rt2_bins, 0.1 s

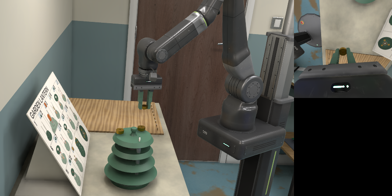R 468 -129 984, 0 -1 -100, 96 -28 0, 22. Base. Camera 1223 917 1478, -56 -76 -34, -82 56 9

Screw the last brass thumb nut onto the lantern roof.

0 138 141 133 126 127 155 221 128 128 128
